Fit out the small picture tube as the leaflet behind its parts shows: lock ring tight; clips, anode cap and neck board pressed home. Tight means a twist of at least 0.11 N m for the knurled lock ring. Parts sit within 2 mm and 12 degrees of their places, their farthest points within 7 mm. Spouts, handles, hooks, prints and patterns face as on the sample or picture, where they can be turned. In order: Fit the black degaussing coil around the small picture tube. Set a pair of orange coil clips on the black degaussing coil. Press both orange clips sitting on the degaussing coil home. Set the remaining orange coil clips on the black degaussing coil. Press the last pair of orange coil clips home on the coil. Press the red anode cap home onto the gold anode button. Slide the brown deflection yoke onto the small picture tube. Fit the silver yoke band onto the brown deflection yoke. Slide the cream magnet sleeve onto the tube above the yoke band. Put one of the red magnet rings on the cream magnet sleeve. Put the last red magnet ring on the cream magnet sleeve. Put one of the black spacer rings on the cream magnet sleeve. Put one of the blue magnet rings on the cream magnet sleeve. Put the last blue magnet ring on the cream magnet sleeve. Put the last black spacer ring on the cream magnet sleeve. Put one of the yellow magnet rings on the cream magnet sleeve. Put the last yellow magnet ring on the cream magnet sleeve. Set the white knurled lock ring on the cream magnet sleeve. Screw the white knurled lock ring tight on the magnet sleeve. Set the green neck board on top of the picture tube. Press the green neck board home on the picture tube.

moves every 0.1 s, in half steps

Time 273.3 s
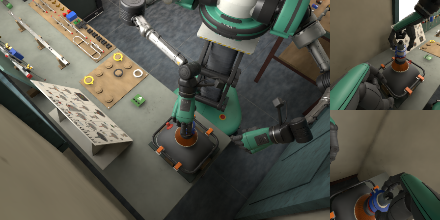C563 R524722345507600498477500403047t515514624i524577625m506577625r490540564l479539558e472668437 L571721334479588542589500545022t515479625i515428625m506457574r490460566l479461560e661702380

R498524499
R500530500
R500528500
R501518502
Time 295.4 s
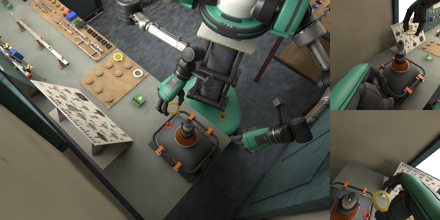C563 R511708355506599490417500444048t515515625i524578626m506578625r490540564l479539558e472669438 L571721334479588542589500545022t515479625i515428625m506457574r490460566l479461560e661702380

R570492445498498499500
R552506457
R536512471
R520508483
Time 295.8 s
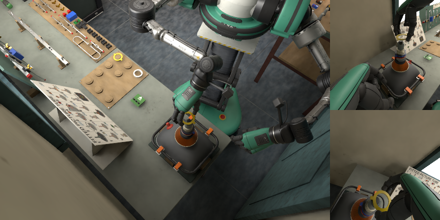C563 R523708346506599490418500443048t515515625i524578626m506578625r490540564l479539558e482668428 L571721334479588542589500545022t515479625i515428625m506457574r490460566l479461560e661702380

R509504492
hold
hold
hold
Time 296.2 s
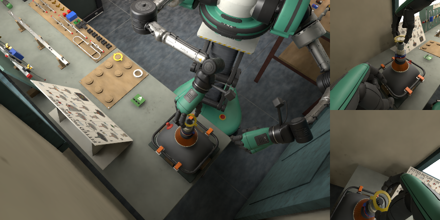C563 R524709345507599490418500443048t515515625i524578626m506578625r490540564l479539558e484668427 L571721334479588542589500545022t515479625i515428625m506457574r490460566l479461560e661702380

R499512502498498499500
R499526504
R499540504499500498500
R498546501
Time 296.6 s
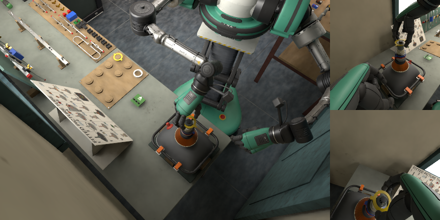C563 R524714345507599489418500442048t515515625i524578626m506578625r490540564l479539558e482671428 L571721334479588542589500545022t515479625i515428625m506457574r490460566l479461560e661702380

R498542499
R500530500
R501516502
R499508502
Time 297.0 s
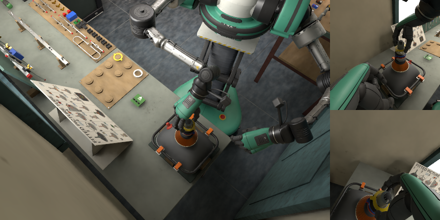C563 R524721345508599489418500443048t515515625i524578626m506578625r490540564l479539558e482674428 L571721334479588542589500545022t515479625i515428625m506457574r490460566l479461560e661702380

Re500494500
R499500498
R501500498
R504502501
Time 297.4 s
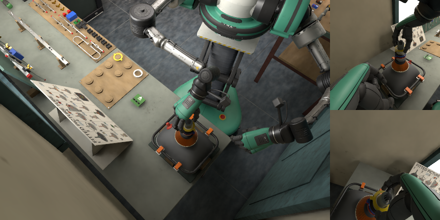C563 R523721345508599489418500443048t515515625i524578626m506578625r490540564l479539558e482674428 L571721334479588542589500545022t515479625i515428625m506457574r490460566l479461560e661702380

hold
R501500504
R499500502
R498502501
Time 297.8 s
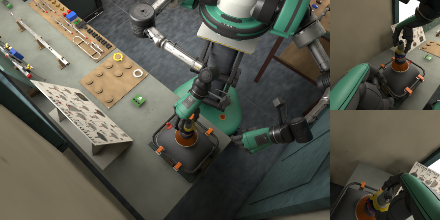C563 R524721345508599489418500443048t515515625i524578626m506578625r490540564l479539558e482674428 L571721334479588542589500545022t515479625i515428625m506457574r490460566l479461560e661702380

R498510499
R500520500
R500524500
R500520500
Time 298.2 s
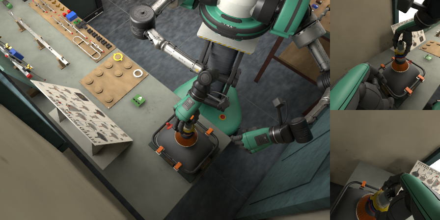C563 R524725345508599489418500443048t515515625i524578626m506578625r490540564l479539558e482676428 L571721334479588542589500545022t515479625i515428625m506457574r490460566l479461560e661702380

hold
R502504501
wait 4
Rt500501500
Rt500499500i500501500m500501500
Rt500498500i500502500m500502500
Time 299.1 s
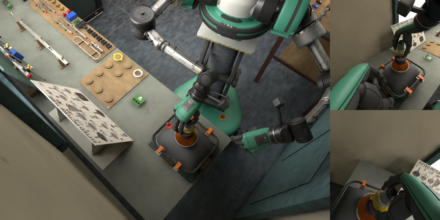C563 R524726345508599489418500443049t515514625i524578626m506578625r490540564l479539558e482676428 L571721334479588542589500545022t515479625i515428625m506457574r490460566l479461560e661702380

Rt500498500i500503500m500503500
Rt500497500i500504500m500503500
Rt500497500i500504500m500504500r500500501l500500501
hold
